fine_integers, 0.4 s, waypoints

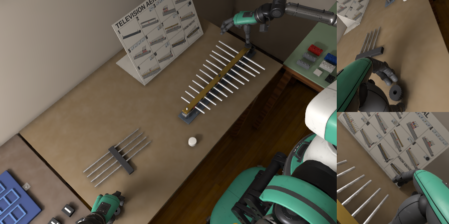R 587 -349 937, 8 3 -100, 95 29 8, 96, tips 15 -12 123, 23 106 124, 6 106 125, -10 40 66, -22 39 60. L 482 495 816, 1 -3 -100, -38 92 -3, 42, tips 15 -19 124, 24 -75 125, 6 -75 125, -10 -40 66, -22 -39 60. Base. Camera 232 502 1835, 32 -37 -87, -75 -66 0
58699,-34945,93691,18343,24875,1074,9600,1530,-1187,12314,2332,10553,12425,629,10630,12538,-1000,3999,6568,-2170,3917,5985,48162,49455,81564,-6146,30748,-483,4154,1524,-1856,12418,2394,-7495,12506,626,-7525,12515,-1002,-3989,6601,-2173,-3930,5953,0,0,0

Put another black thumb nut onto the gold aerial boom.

58706,-34954,93679,18344,24875,1070,9600,1594,-1204,12313,2250,10487,12419,637,10581,12505,-1003,4002,6583,-2150,3918,5988,48183,49463,81527,-6143,30748,-479,858,1527,-3305,12423,2397,-6118,12511,625,-6089,12522,-1003,-3988,6609,-2151,-3911,5900,1,0,-1
